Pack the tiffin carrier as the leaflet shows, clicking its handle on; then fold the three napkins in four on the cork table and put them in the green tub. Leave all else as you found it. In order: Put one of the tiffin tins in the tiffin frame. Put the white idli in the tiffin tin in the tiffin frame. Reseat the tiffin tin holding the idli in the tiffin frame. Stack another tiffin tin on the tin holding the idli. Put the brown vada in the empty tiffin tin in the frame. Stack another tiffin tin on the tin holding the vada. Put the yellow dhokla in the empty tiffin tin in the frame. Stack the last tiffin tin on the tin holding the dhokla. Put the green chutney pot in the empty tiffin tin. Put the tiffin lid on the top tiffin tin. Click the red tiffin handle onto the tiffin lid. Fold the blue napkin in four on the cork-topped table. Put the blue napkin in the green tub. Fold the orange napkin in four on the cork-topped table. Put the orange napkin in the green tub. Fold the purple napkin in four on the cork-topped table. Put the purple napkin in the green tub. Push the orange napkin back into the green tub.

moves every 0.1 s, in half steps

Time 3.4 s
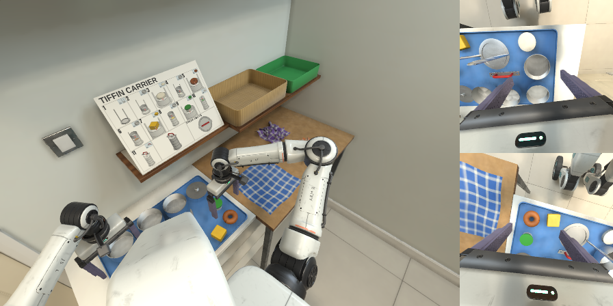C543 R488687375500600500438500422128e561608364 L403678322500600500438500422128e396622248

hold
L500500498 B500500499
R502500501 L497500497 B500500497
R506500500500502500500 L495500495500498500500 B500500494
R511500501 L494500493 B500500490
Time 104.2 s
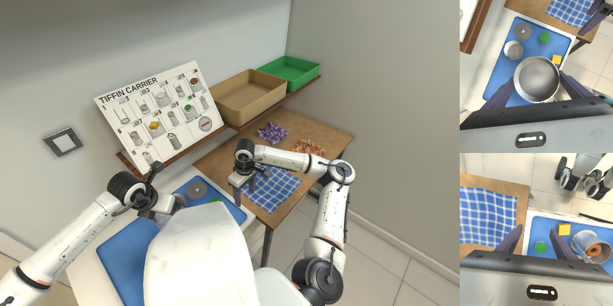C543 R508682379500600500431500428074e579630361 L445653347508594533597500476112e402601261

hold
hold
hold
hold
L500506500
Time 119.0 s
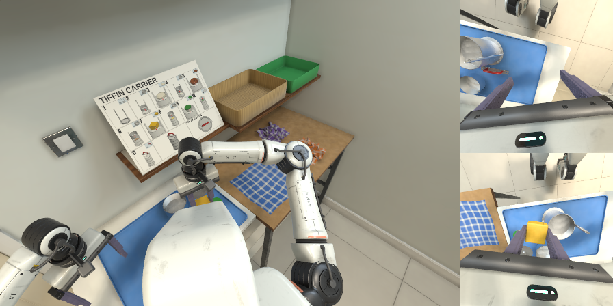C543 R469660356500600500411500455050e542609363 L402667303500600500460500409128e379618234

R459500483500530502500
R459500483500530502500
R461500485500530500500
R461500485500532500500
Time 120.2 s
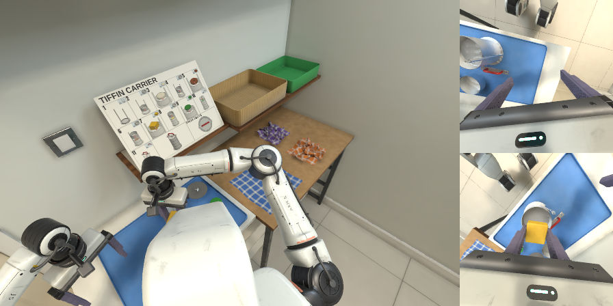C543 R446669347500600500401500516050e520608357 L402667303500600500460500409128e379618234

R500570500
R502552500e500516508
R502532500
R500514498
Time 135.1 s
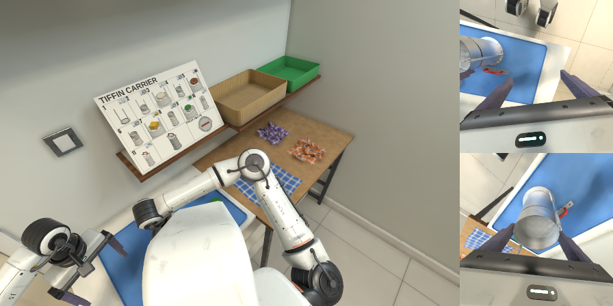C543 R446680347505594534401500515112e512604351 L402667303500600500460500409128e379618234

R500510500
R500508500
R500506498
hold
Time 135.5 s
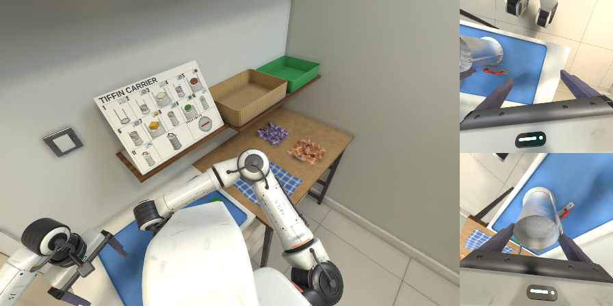C543 R446681347506594534401500515112e511605351 L402667303500600500460500409128e379618234

R500504500
hold
hold
R500502500500502502516
R500500500
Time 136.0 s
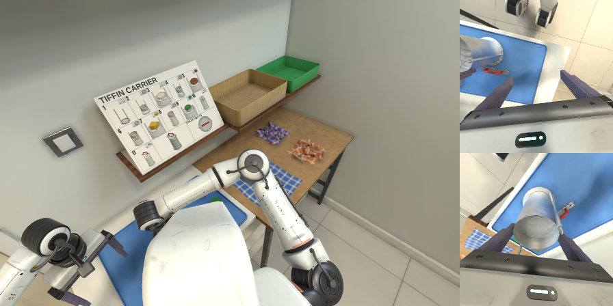C543 R446681347506594534401500516112e511605351 L402667303500600500460500409128e379618234

R500500500500500500500
hold
hold
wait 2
R500484500
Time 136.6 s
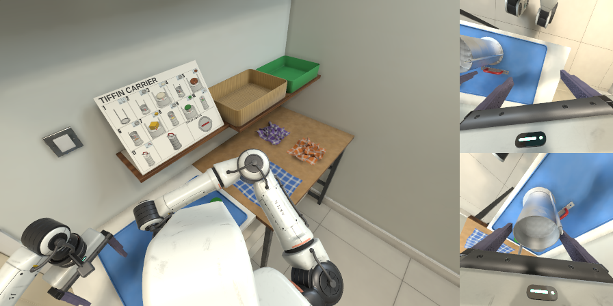C543 R446681347506594534401500516128e511605351 L402667303500600500460500409128e379618234

R500464500
R500442500
R500428502
R507426511498500500500e520470489
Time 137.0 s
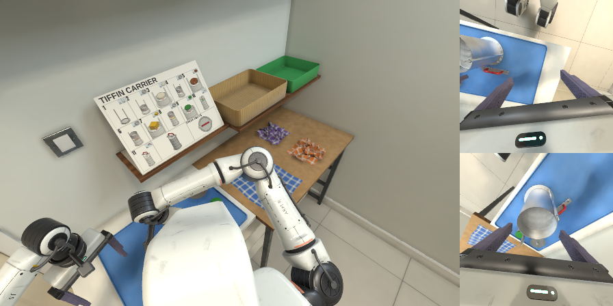C543 R446669348505594534401500515128e513601350 L402667303500600500460500409128e379618234

R514438523496498501495
R528462545492494500500
R538486563490492500500
R545500573488492501500
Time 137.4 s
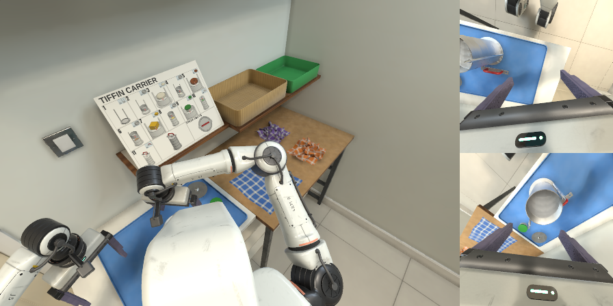C543 R452660357503596529401500512123e523599353 L402667303501600500460501409128e379618234

R548502575488492501495
R546500575488492501500
R546502575488492501495
R545508573487492499500e544520518
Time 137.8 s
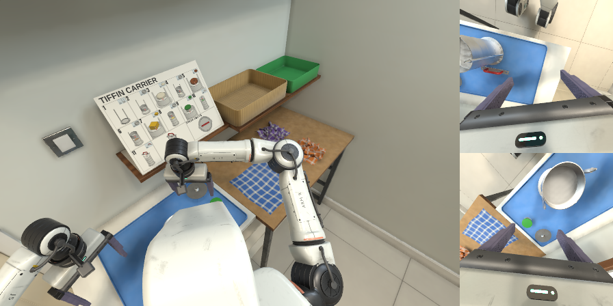C543 R463660374501598519400500505113e536606360 L402667303501600500460501409128e379618234

R542518568487492499495
R532538560490490500500
R524558554489490499495
R520572547487490499500
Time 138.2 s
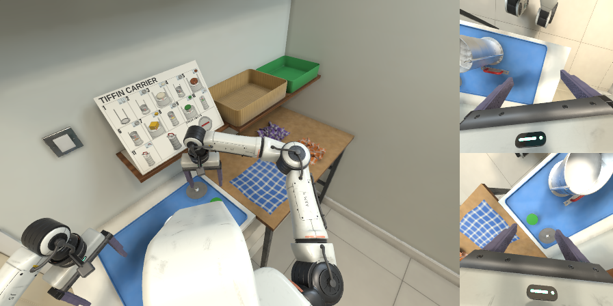C543 R470669387500600509400500498103e542612364 L402667303500600500460501409128e379618234

R517576543487488499495
R517578537489490499500
R513582528494492500495
R506586517498496500500
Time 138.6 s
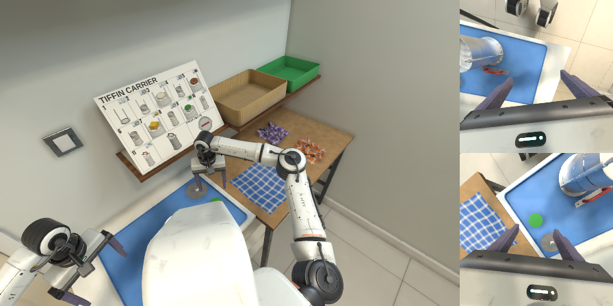C543 R474686395500600500401500490093e543622367 L402667303500600500460501409128e379618234

R502588508500500500495e502534508
R500584502500500500500e500530506
R500574500500500500494e499526504
R500552498
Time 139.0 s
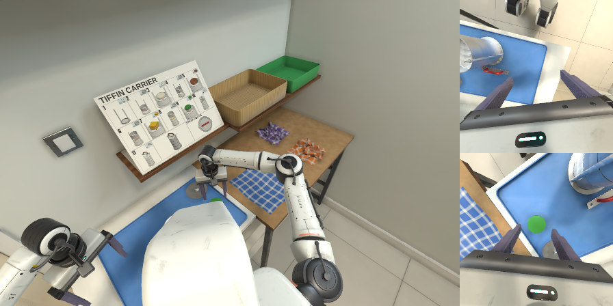C543 R474705396500600500401500489082e543629369 L402667303500600500460500409128e379618234

R500532498
R500516500
hold
hold
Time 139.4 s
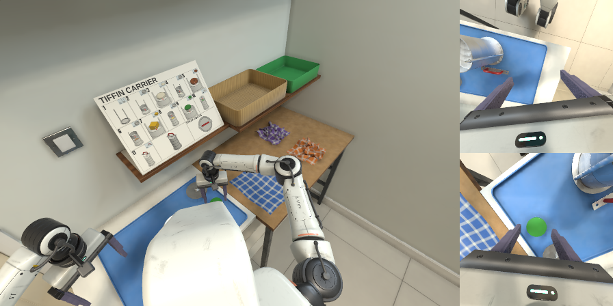C543 R474709396500600500401500489082e543631369 L402667303500600500460500409128e379618234

hold
R500506500
R500514500
R500526500
R500532500
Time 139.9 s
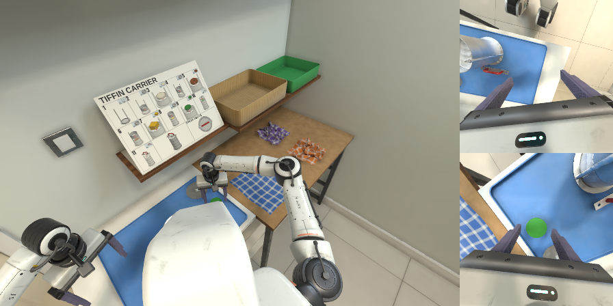C543 R474713396500600500401500489082e543633369 L402667303500600500460500409128e379618234

R500534500
R500532500
R500524500
R500514500
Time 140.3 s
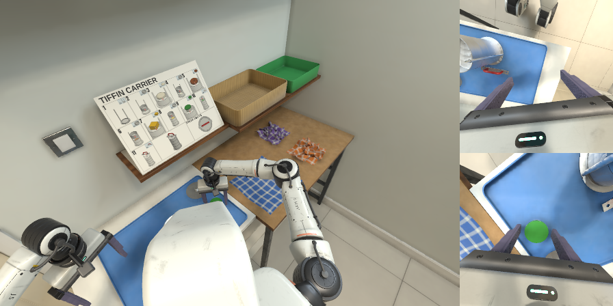C543 R474719396500600500401500489082e542636370 L402667303500600500460500409128e379618234

R500506500
hold
hold
R500500500500500500497
R500500500500500500496
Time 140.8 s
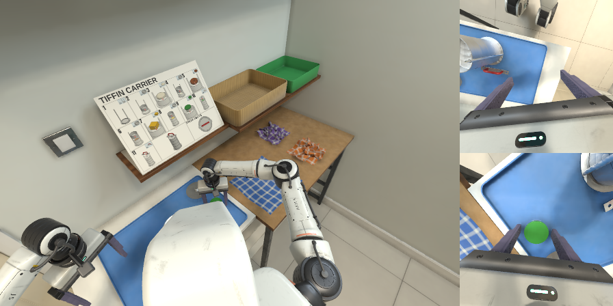C543 R474720396500600500401500489082e542636370 L402667303500600500460500409128e379618234

hold
R500500500500500500497
hold
R500500500500500500497
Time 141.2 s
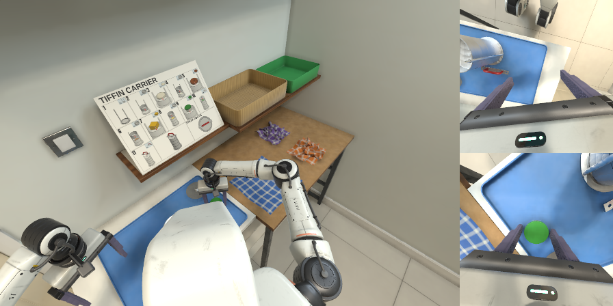C543 R474720396500600500401500489075e542636370 L402667303500600500460500409128e379618234

hold
R500500500500500500497
hold
R500500500500500500497
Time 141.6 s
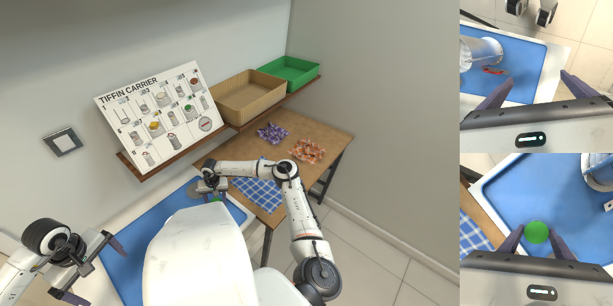C543 R474720396500600500401500489069e542636370 L402667303500600500460500409128e379618234

hold
R500500500500500500497
hold
R500500500500500500497
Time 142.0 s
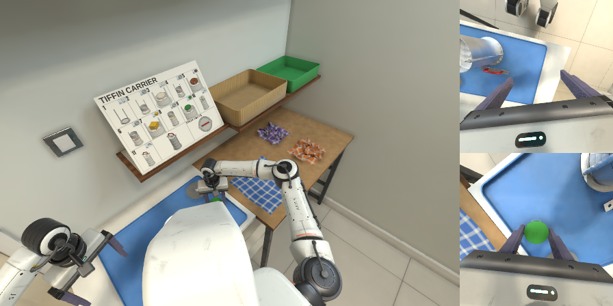C543 R474720396500600500401500489063e542636370 L402667303500600500460500409128e379618234

hold
R500500500500500500497
hold
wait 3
R500484500
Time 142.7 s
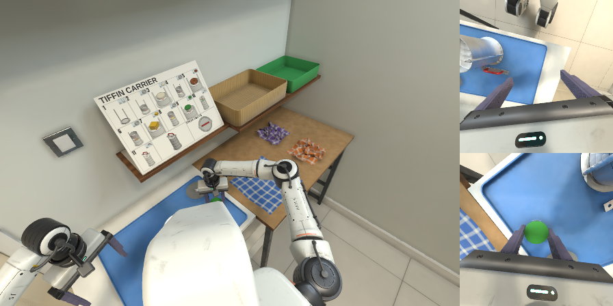C543 R474720396500600500401500489059e542636370 L402667303500600500460500409128e379618234

R500464500
R500442500
R500424500
R500414498
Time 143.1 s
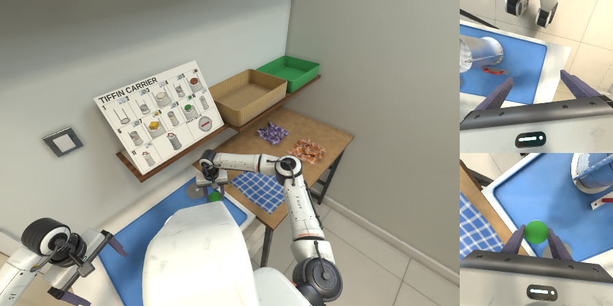C543 R474706396500600500401500489059e544631369 L402667303500600500460500409128e379618234

R497410495e500456492
R492412485500504500500
R488414476500506500500
R486414470500504500500
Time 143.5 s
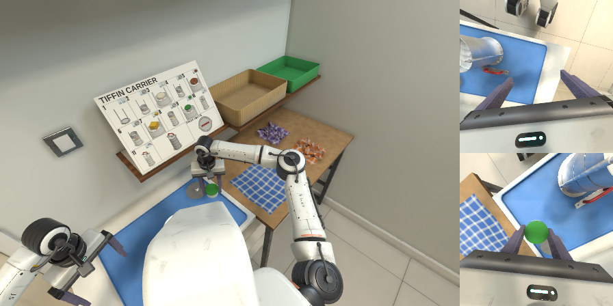C543 R472686392500600500400500492059e543622367 L402667303501600500460500409128e379618234

R486414468500504500500
R486416468498506500500
R484418469500506498500
R483422465500506498500
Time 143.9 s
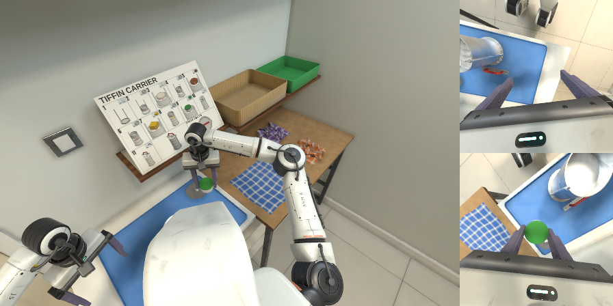C543 R469667385500600500400500496059e540614365 L402667303500600500460500409128e379618234

R480430460500506500500e479460481
R470454448500508500500
R461478434500510500500
R454492425498510500500 L500500500
